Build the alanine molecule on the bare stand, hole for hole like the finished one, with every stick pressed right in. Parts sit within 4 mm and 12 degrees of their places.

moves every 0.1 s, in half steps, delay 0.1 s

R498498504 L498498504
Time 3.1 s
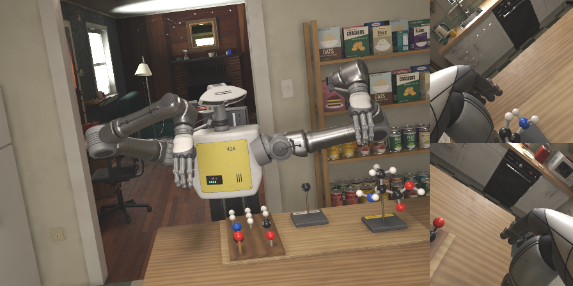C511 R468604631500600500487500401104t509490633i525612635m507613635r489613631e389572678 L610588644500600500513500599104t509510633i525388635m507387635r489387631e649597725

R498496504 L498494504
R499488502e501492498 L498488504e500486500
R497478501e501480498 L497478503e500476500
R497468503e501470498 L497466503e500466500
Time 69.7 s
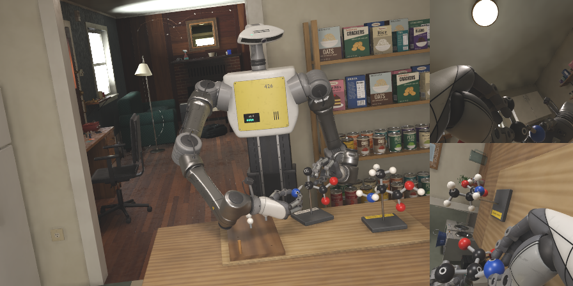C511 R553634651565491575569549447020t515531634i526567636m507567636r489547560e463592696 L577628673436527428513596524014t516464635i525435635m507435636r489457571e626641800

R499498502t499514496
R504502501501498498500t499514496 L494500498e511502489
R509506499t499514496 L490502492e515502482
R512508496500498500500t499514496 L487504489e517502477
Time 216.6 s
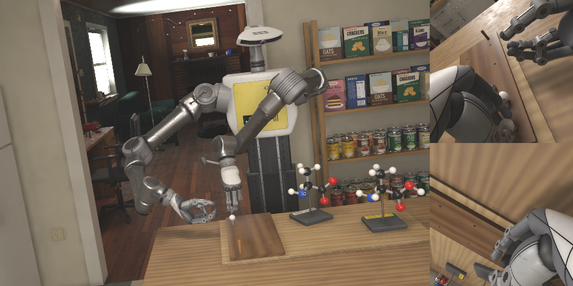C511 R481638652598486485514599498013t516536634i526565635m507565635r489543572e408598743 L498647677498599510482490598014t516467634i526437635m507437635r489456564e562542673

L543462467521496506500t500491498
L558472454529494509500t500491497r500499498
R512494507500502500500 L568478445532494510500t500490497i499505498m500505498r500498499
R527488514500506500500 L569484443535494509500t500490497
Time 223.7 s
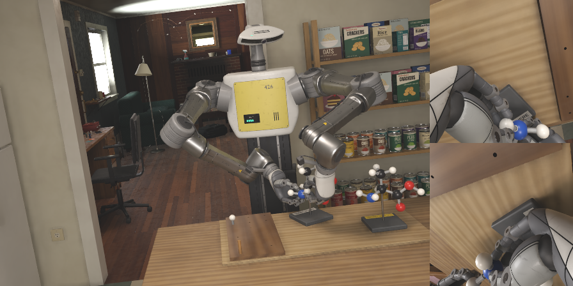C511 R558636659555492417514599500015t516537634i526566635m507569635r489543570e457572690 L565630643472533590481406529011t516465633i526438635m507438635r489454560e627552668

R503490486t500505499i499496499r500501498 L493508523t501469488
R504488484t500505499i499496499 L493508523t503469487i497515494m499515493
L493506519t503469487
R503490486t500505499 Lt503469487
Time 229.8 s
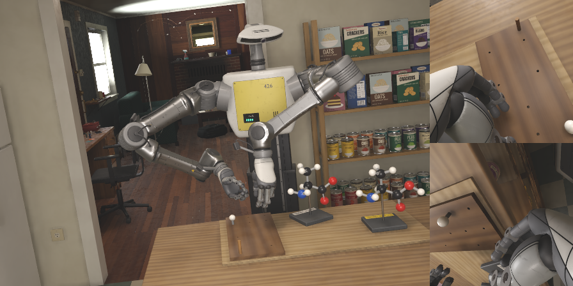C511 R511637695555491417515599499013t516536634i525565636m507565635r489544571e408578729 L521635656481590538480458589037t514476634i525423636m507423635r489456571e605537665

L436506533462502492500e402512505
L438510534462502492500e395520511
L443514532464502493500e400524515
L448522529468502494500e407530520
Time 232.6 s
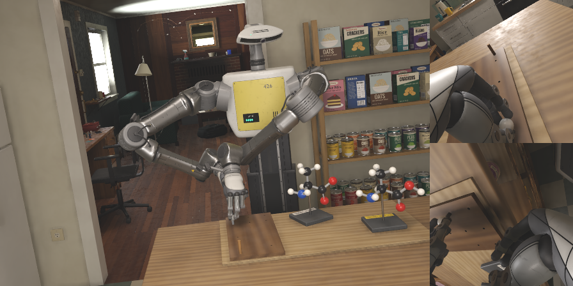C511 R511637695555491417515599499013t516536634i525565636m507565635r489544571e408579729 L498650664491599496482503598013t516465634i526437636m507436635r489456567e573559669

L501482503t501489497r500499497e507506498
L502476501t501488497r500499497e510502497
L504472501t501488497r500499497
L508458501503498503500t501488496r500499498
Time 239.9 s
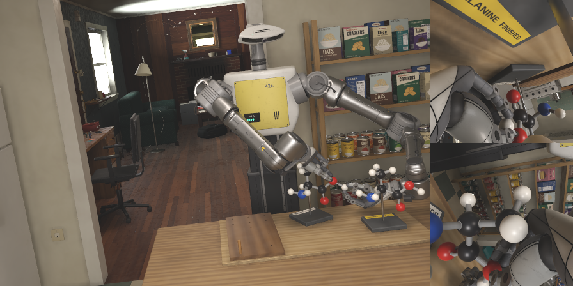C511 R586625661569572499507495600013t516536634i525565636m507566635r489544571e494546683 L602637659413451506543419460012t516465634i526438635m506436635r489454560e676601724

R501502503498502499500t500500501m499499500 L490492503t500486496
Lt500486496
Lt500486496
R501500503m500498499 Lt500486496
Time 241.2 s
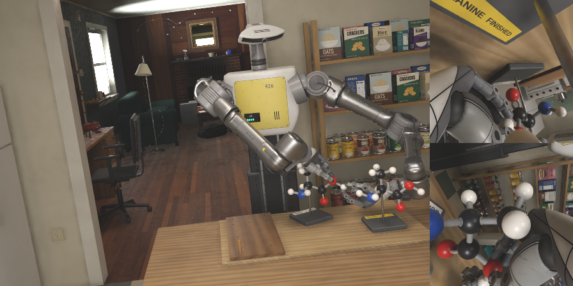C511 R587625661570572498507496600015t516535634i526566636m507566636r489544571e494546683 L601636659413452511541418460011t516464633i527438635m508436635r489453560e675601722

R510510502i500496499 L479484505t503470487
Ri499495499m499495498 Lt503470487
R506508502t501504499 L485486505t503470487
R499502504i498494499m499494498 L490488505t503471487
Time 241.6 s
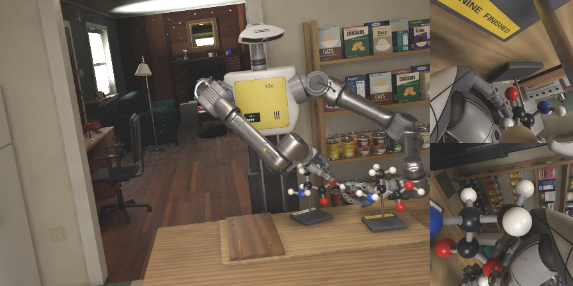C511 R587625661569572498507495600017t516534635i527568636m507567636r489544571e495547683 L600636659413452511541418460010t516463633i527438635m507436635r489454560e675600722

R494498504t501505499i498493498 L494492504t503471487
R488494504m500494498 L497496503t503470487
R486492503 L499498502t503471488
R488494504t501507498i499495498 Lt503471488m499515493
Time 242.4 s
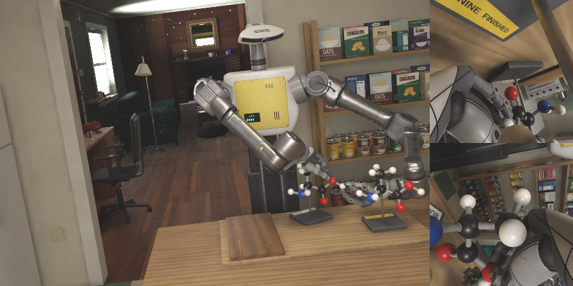C511 R585624661570572498507496600007t517540633i525563635m507562634r489544571e492545683 L600636659413451511541418460010t516463633i527438635m506436635r489454560e675601722

R492488505t499496501m500502501 L500496506496496499500t502476491i496514495m500512494
R489482506m500503501 L501494509494490498500t502478491i497513495m500511494
R491476507t500499500m500503501 L501492509493488497500t502479492m500510495
R499474508m500502501 L501492509492488493500t501480492i498512495
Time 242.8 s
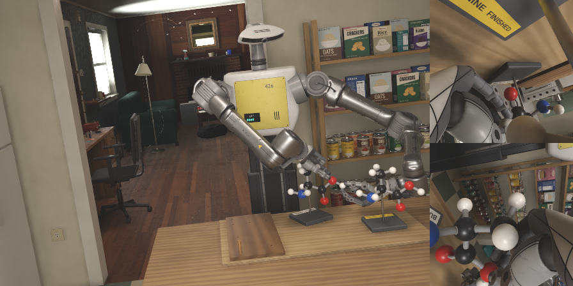C511 R584622661570572498508496600013t516536635i526565635m507564634r489544571e490543683 L600635659412452509542416464010t516463634i526438636m506436635r489454560e677600724

R509472505 L502490507494488489500t501480493
R515470506 L502488507494490487500t501481493i497511496m500509496
R519466505 L502486505497496486500t501481493
R517466506e520480503 L503486503499498485500t501481493i497510496
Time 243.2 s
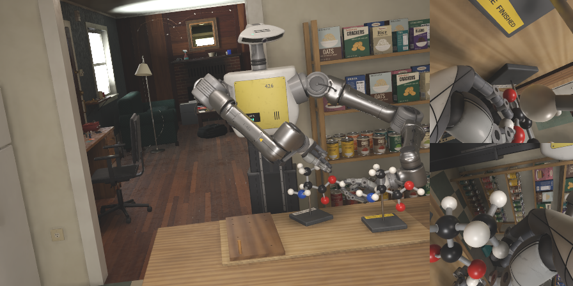C511 R586616662570572498507496600014t516536634i526565635m507565635r489544571e491540683 L601634660409460505537412471011t516464634i527438636m506436635r489454560e682595729

R511470504 L501484503500500483500t501481494
R505474504 L502486501501502485500t501482494
R500482504 L502490501504502491500t501482494
R499490504 L499494502504502495500t501482493
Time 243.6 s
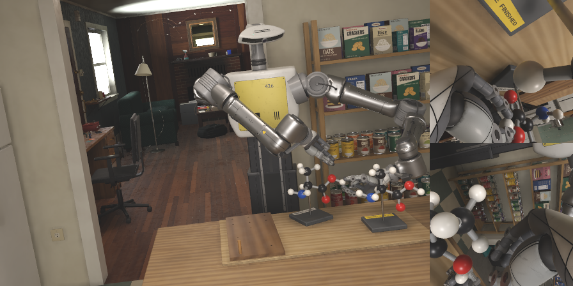C511 R588610663570572498507496600014t516536634i526565635m507565635r489544571e493535684 L601632660405470505528409470011t516464634i526438636m506436635r489454560e685589729

Lt501482494
L499498502501500498500t501482494
Lt501482494
Lt501482494
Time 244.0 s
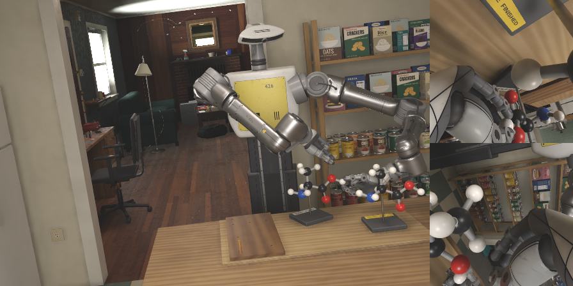C511 R589610663570572498507496600014t516536634i526565635m507565635r489544571e493534684 L601631660404471505526409469011t516464634i526438635m506436635r489454560e685588728

L501500503t501482494
L501502503t501482494
L501504503t501482494
L501506503t500482494
L499504502502498501500t500482494
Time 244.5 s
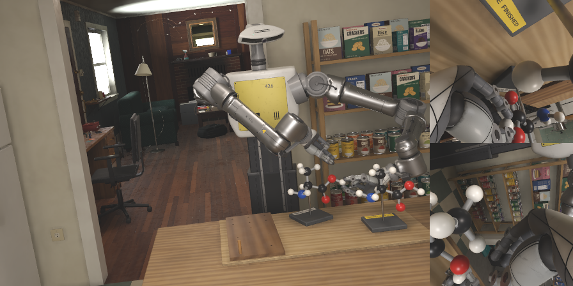C511 R589610663570572498507496600014t516536634i526565635m507565635r489544571e493534684 L601632660404471505526409469011t516464634i526438635m506436635r489454560e685588728

L499502502504500501500t500482494
L499500502504500501500t500482494i498510497
Lt500482494
L499498502503500499500t500482494
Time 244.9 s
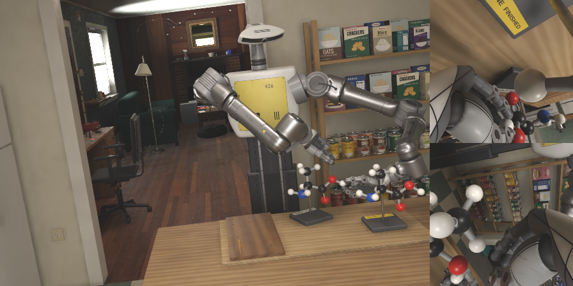C511 R589610663570572498507496600014t516536634i526565635m507565635r489544571e493534684 L601633660405471504527409467010t516463634i526438635m506436635r489454560e684589728

Lt500482493
Lt500482493
R497494503t500497500i500503500m500503500 Lt500489497i498506498m500506498
R499488504t499494500i500507500m500506500 Lt500498500i500501500m500501500
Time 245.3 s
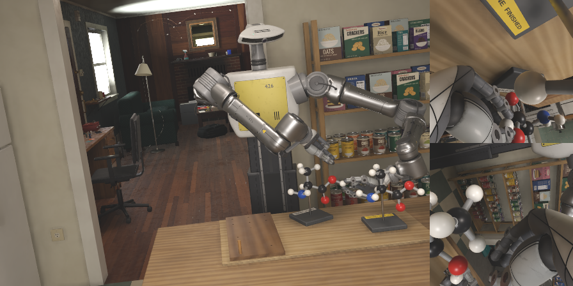C511 R589610663570572498507496600014t516536634i526565635m507565635r489544571e493534684 L601633660404471503526410466010t516463634i527438636m506436635r489454560e684589728

R497478501t499492500i500508500m500508500 Lt500501500i500499500m500499500
R496466499 L499498504
R489456496 L500498504t500501500i500499500m500499500
R479452492t500499500 L503500503t500501500i500499500m500499500
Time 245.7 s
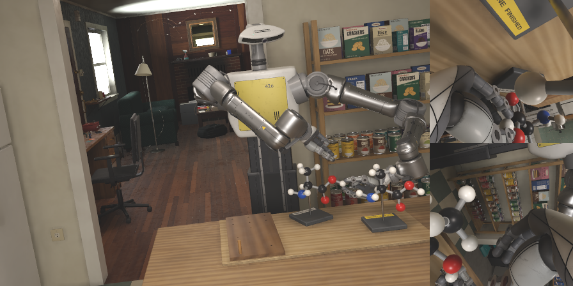C511 R589606662570572498507496600028t515528634i526573635m507573635r489544571e492532684 L601633660404471503526410466014t516465634i527437636m506434636r489454560e684589728

R470450489 L508500501t499504500i500496500m500496500
R457452484 L515502501t499507500i499490499m500492500r500502504
R447456482e477476504 L525504503t498510500i499488499m501490500r500503507
R440462479 L535500509t499507500r500502508
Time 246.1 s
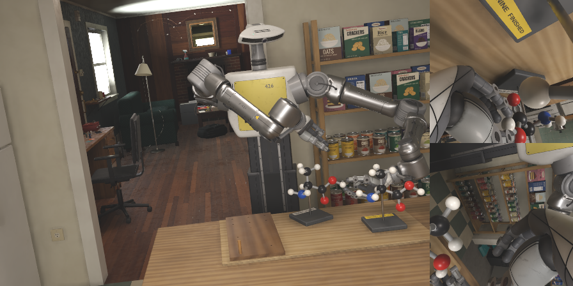C511 R583596659570572498507496600030t515527634i526573635m507574635r489544571e487526685 L603634660404471503526410466021t515469634i527433636m506430636r489454561e684589728

R440468479 L540492518r500501506
R441476480 L539486528r500500504
R446482484 L535480537r500500503
R454488487 L532470544
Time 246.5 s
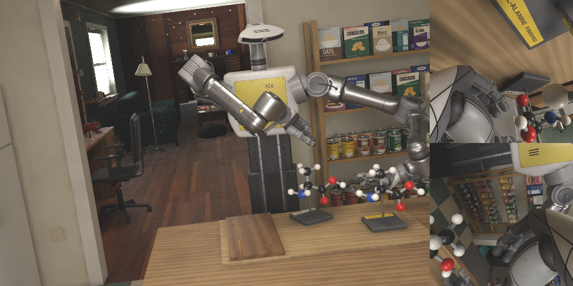C511 R570589654570572498507496600030t515527634i526573635m507574635r489544571e480521687 L611633663404471503526410466036t514476634i526424635m507423636r489457569e687585732

R463492490 L532462546
R474494494 L529456543
R484496498 L521456536
R491498501 L513464527
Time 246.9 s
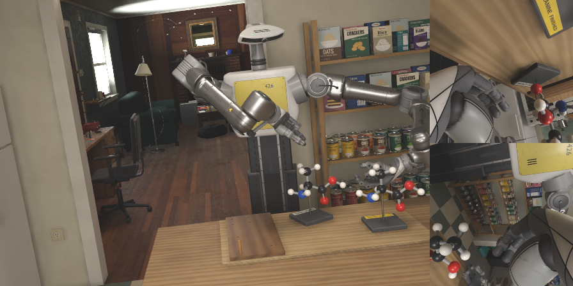C511 R563587651570572498507496600030t515527634i526573635m507574635r489544571e475521687 L618626671404471503526410466036t514476634i526424635m507423636r489456571e693576739

L509474516
hold
hold
L499498502
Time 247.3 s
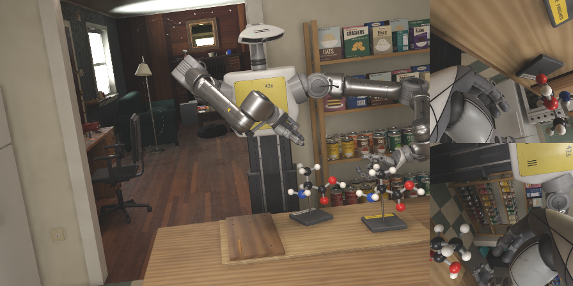C511 R562587651570572498507496600030t515527634i526573635m507574635r489544571e475521687 L621621675404471503526410466036t514476634i526424635m507423636r489456571e695569742

hold
hold
R493508506499500497500i500501500m500501500 L491504496497500501500
R488520508496498494500t500497500i500503500m500503500e493514497 L485512490496498500500
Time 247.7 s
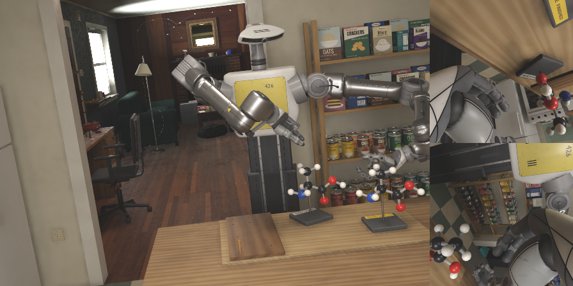C511 R562587651570572498507496600030t515527634i526573635m507574635r489544571e475521687 L621621675404471503526410466036t514476634i526424635m507423636r489456571e695570742

R482532508492498493500e484516498 L477520481494496500500
R477540509491498490500e475522499 L471526476494496500500
R472556513488498487500 L461536468493496502500
R464572516484498485500 L457542462491494501500
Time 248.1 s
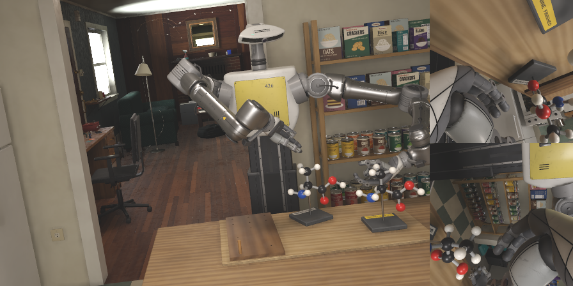C511 R559595652574567495506501600036t514525634i526576635m507577635r489544571e470524687 L616626670405470503528409471036t514476634i526424635m507423636r489456571e693576740

R459584518483498483500 L459540463491494501500
R456588520482496480500 L463532469491494501500
R459588518482496480500e450570507 L473524477494494500500
R461582517483498483500 L480518486494496500500
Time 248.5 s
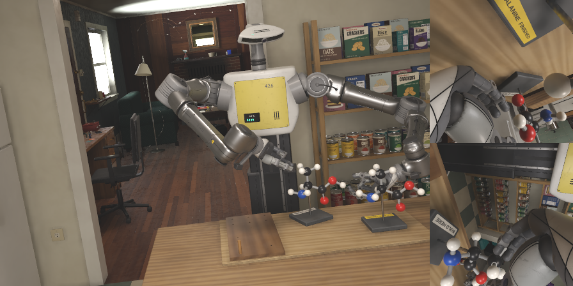C511 R551613655583555489505513599036t514524634i526576635m507577635r489544571e458536688 L608634662405469501530407477036t514476634i526424635m507423636r489456571e688587735

R468568516484498485500 L490508494
R473554513487498489500
R479538509490498492500
R486528508494498493500
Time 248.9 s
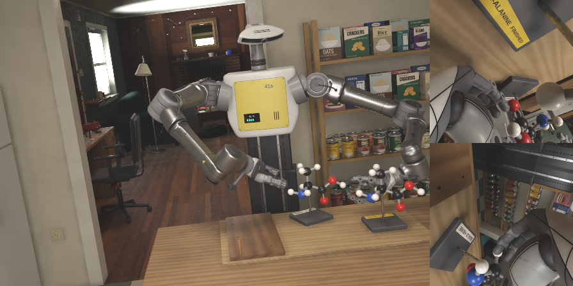C511 R545626657588545485505523597036t514524634i526576635m507577635r489544571e449548690 L606636660405469501530407480036t514476634i526424635m507423636r489456571e686590734

R492514505
hold
hold
hold
R513504501t501505500i500496500m500497500 L486494503t501497500i500503500m500504499
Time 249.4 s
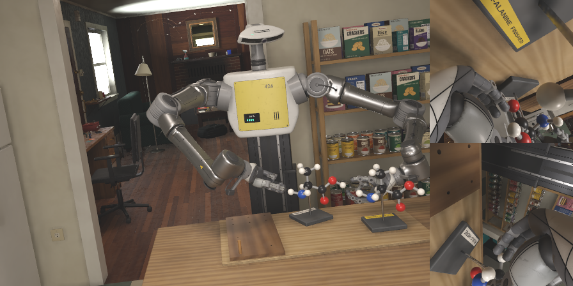C511 R544629658589543485505524597036t514524634i526576635m507577635r489544571e447552691 L606636660405469501530407480036t514476634i526424635m507423636r489456571e686590734

R525510497t501506500i500495500m500495500 L471490502t501495500i500504500m500506499
R527510495t501506500i500495500 L469490503i500504500m500505500
R520506497t501505500i500494500m500495500 L475492503t501496500i500504500m500504500
R512504502t501504500i500495500m500495500 L484494502t501497500i500504500m500504500
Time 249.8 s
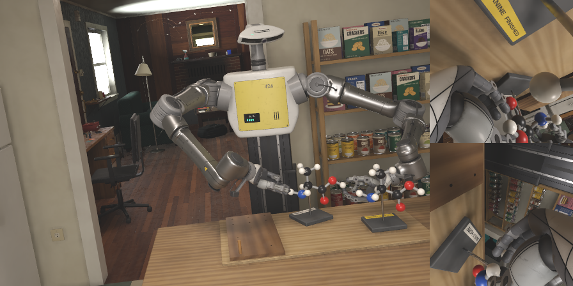C511 R548631657589543485505524597027t515530634i526572636m507573635r489544571e450554690 L602635660405469501530407480028t515472634i526427635m507428635r489456571e686590733

R503500503t501504500i500494500m500495500 Lt501497500i500504500m500505500
Rt500499500i500494500m500495500 Lt501497500i500504500m500505500
Ri500494500m500495500 Lt501497500i500504500m500505500
Ri499499500m500495500 Lt501497500i500504500m500505500
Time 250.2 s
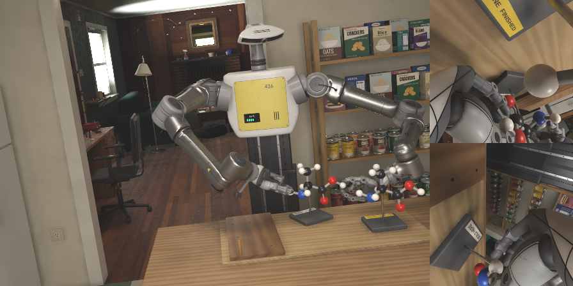C511 R549632657589543485505524597018t516533634i526566636m507567635r489544571e452555689 L600635660405469501530407480020t515468634i526432635m507433635r489456571e686590733

Rm500495500 Lt500501500i500504500m500501500
Rm500495500 Li500505500m500499500
Rt500504499i500496499m500499499 L499496504501500498500i500505500
R497496501500500504500t501509498i500494498m500498498r500500498 L499492504500500494500t501493499i499501499m500504499
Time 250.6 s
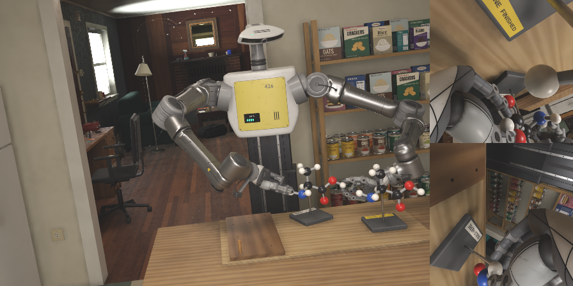C511 R549632657589543485505524597017t515530634i525565636m507562636r489544571e452555689 L600635660405469501530407480017t515469634i526436636m507435636r489456571e686590733

R500494500501498509500t501509498r500500497 L499490504500498489500t501488498i499502499m500506498r500500497
R500492500503496514500t501509498m500497499r500500497 L499488504499498485500t501491498i499500499m500505499
R500490500502496516500t501510498i499495499m500496499r500500497 L500486504498498482500i499503499r500500497
R501490498503496514500t501510497i498494498m500496498r500500497 L499484504498498484500t500492498i499505498m499505498r500500497
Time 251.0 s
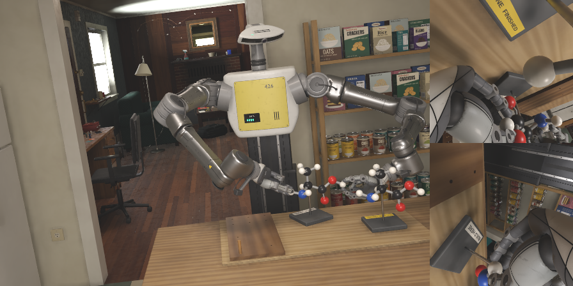C511 R549631656586548487502523597014t516532634i526563635m507562635r489544568e454552688 L600634661403476500524405479015t516466634i526435636m507436636r489456569e687586733

R500492500502498511500t501510498i498493498m500495498r500500497e531478491 L499488504499498487500t500491498i499506498m499506497r500500497e503486497
R499494502502498507500t501510498r500501497 L499492504499498491500t500491498r500500497e501490496
Rt501510498r500501497 Lt500491498r500499497e500494496
Lt500491498r500499497
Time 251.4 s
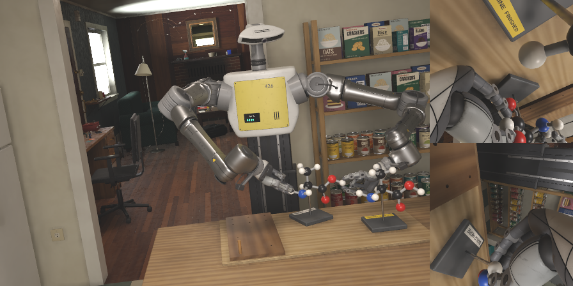C511 R550630656582556489498521598014t516532634i526563636m507561635r489544565e459547687 L600632661401485499515403481014t516466634i526436635m506437635r489456565e689581733

Rt501510497m499496498r500501497 Lt500491497r500499497
Lt500491497r500499497
Lt500491497
Rt501511497r500501499 Lt500491498r500499499
